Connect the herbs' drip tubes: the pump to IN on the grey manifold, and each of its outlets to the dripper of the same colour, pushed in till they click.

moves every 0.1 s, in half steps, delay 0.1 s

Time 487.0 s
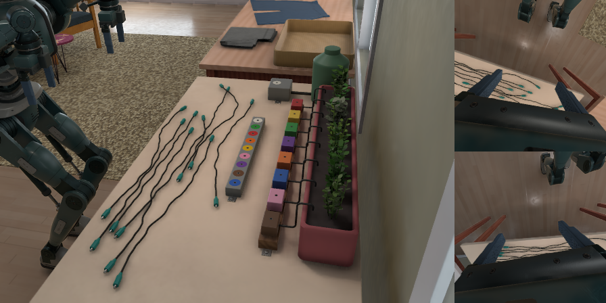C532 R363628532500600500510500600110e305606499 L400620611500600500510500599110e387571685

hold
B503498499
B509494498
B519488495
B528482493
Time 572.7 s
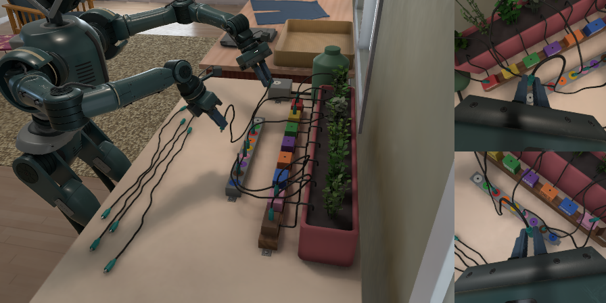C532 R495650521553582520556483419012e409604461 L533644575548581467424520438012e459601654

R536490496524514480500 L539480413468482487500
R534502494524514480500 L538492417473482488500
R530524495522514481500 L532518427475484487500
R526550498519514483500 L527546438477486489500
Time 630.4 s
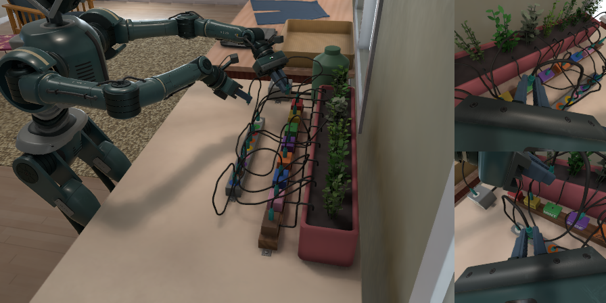C532 R516656573569563535548496413012e432614493 L548648569549561438419506442012e461614650

R530572524512506489500 L527570484485492499500
R521564518508504492500 L520560487489494498500
R512546507 L511542493494496499500
R504528501501502498500 L503528497
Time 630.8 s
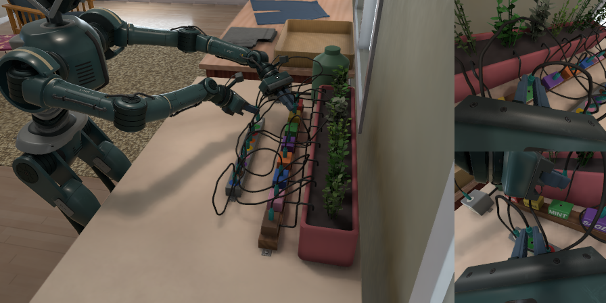C532 R522671578575555537545500411012e433627500 L553662566553555435422500437012e461625643

R500512498 L500510500
R500506500 L498504499
hold
hold
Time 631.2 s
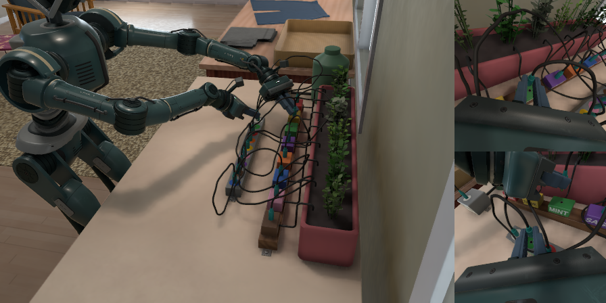C532 R522673578575554537544500410012e433630501 L553665565553554435423500437012e461628642

R497508503 L495508497
R496518507 L493518496500500498500
R496526509 L490526494
R496526507500498500500 L491528496
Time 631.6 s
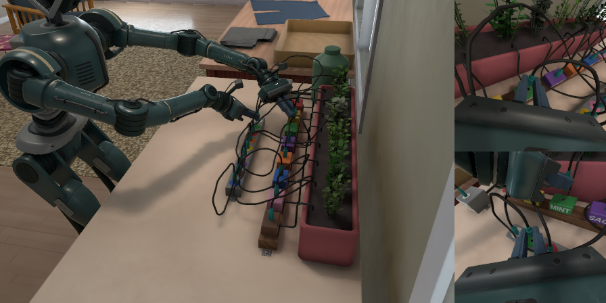C532 R522676579575554537544500410012e433632502 L552667565553554435423500437012e461628643

R497524503 L493524497
R500518500 L498520499
R500516500498500500500 L500516498
R500514500499500502500 L500514498
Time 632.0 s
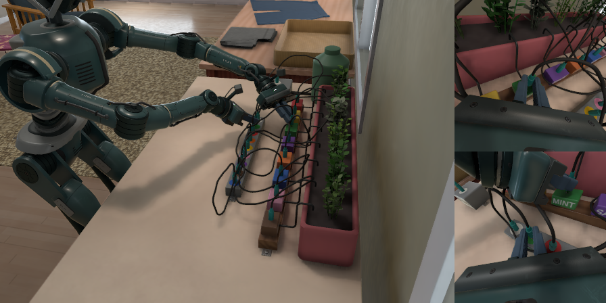C532 R521680580575554538545500411012e432635503 L551672564554554435423500437012e460631643

R501518496499500504500 L499518496502500501500
R503524495497500505500 L497524497505500505500
R500528498497502505500 L499528502
R494526501 L500530508
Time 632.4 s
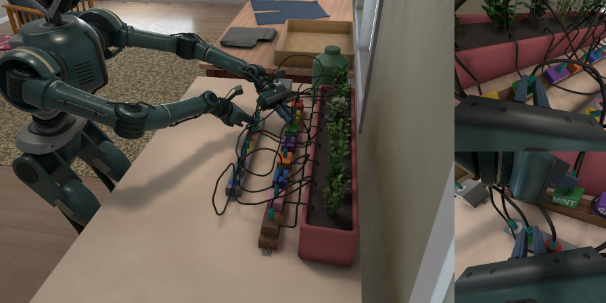C532 R521681580575555537545499411012e432635504 L551673564554554436423501436012e460632641

R496526501 L499526504
R500526498497500507500 L498526500
R501520498
hold
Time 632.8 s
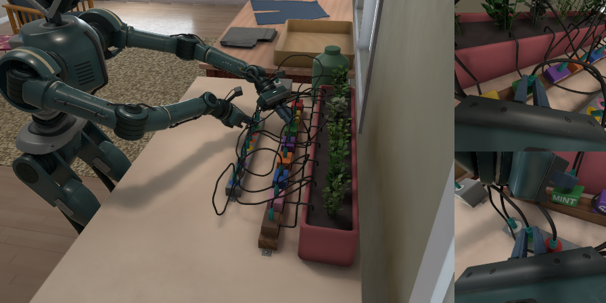C532 R521683580575555537545499410013e432636504 L551673564554554435423501436012e460632641

hold
R500520498 L497534503506500507500
R498524499 L495542503
R498528499 L495542503506500507500
R498530499497500507500 L497546503508502508500
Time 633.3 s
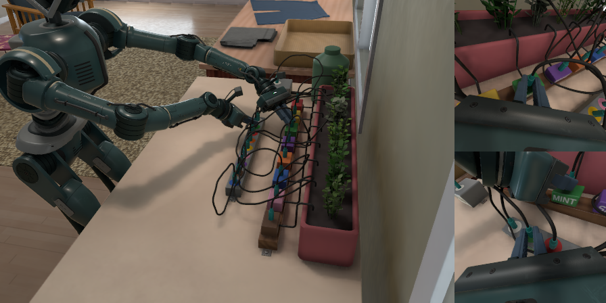C532 R521683580575555537545499411013e432637504 L551674564554554435423500436013e460633641

L499548502
hold
R498528500 L499544502508500506500
R500526500497500507500 L500540502
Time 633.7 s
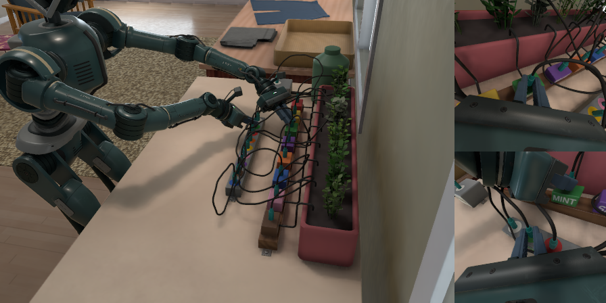C532 R521683580575554537545499410013e432637505 L551674564554554435423500436013e460633640

R500518500499500504500 L500526502505500503500
R500510500500500502500 L500512500500500500500
R500504500e501494496 L500504500
R500500500500500500500e501492498 L500500500500502500500
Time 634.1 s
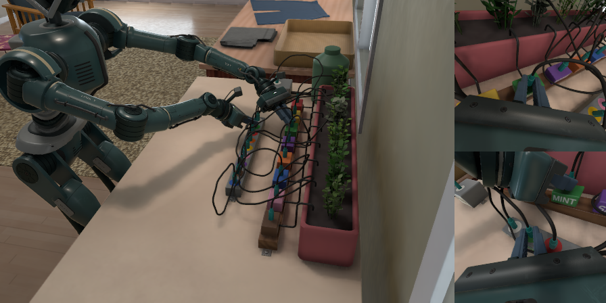C532 R521683580575554537545499410013e431637504 L551674564554553435423500436013e460633641

L500498500
hold
hold
hold
hold
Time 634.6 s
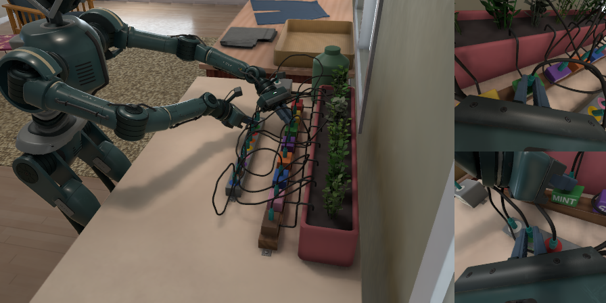C532 R521683580575554537545499410013e432636504 L551674564553554435423500437013e460633642

hold
L500496500
hold
hold
R500500500500500500510 L500496498500500498510
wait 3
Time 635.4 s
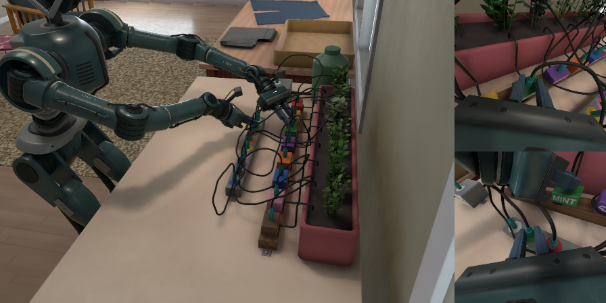C532 R521682580575554537545499410022e432636504 L551673564554553435423501437023e460632642

R495496497 L495498505
R486488493 L489490513
R475476487 L483476522
R463464482 L474464531
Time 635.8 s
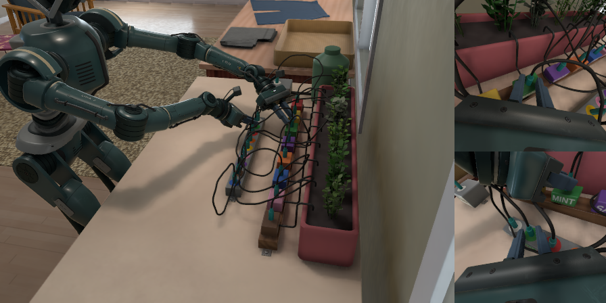C532 R520681579575554537545499410023e431636502 L550672565554553435422501437023e460632644

R456452477 L468452538
R449444477 L463444543
R445440474500500502538e485468446 L462438548499500502537
R442432472e483460444 L460432548
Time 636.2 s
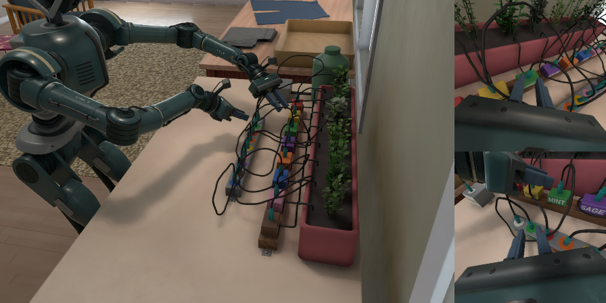C532 R510671575576554537545499410023e429632491 L544663573554553435423501437023e458624659

R442430472e482460451 L458430549
R443430474e481458453 L460428548
R445432474 L462430548
R447434473 L461434544e469468550
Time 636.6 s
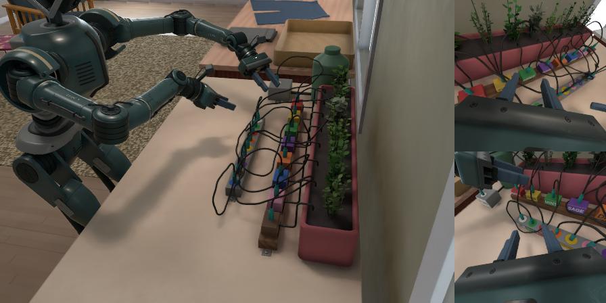C532 R498656568575554537544500410051e425624480 L535647584554553435423500436050e452617673

R454442478 L466442539500500500500
R465456483 L476456528
R479474490 L486474518
hold
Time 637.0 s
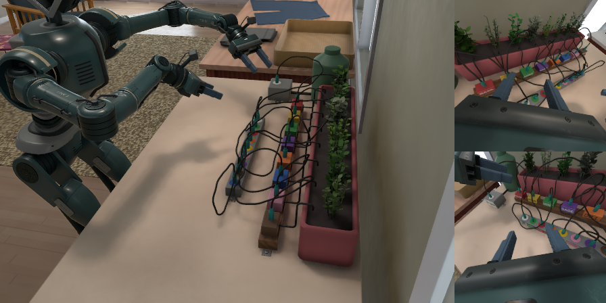C532 R488643564575554537544500410061e421617473 L528635593554553435423500436060e445611682

L500498502
hold
R500500500
hold
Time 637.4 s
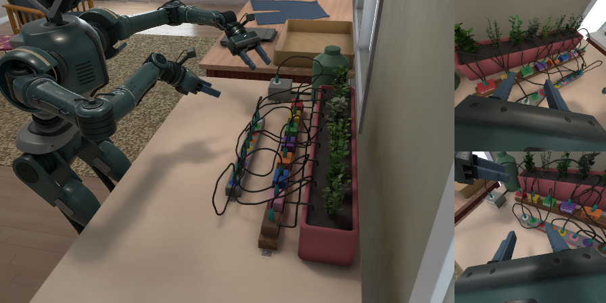C532 R487642563575554537545500410061e420616472 L527633594554553435423500436060e444611683

hold
L500502500
hold
hold
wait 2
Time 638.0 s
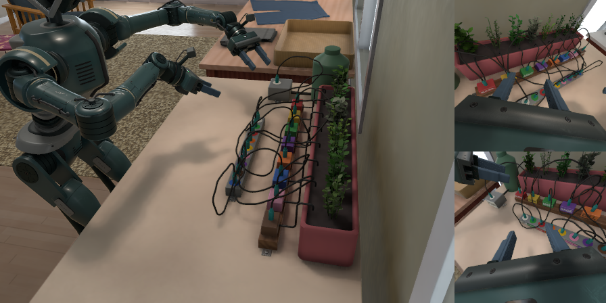C532 R487642563575554537545500410061e420616472 L527634594554553435423500436060e444611683

hold
hold
hold
hold
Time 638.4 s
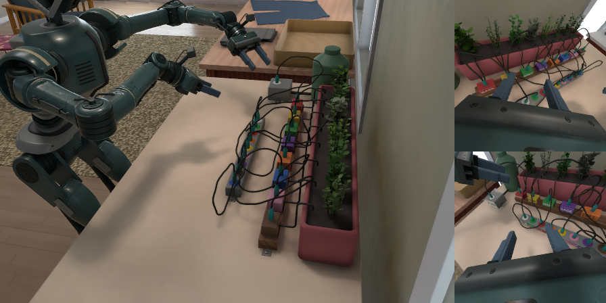C532 R487642563575554537545500410061e420616472 L527634594554553435423500436060e444611683

hold
hold
hold
hold
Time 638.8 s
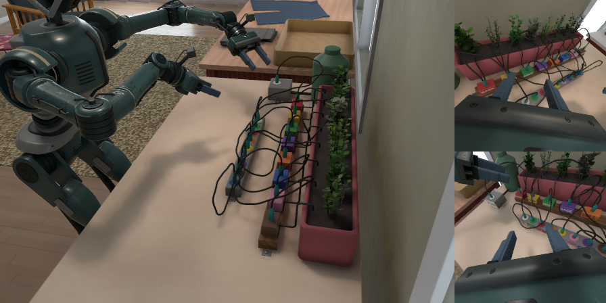C532 R487642563575554537544500410061e420616472 L527634594554553435423500436060e444611683

done
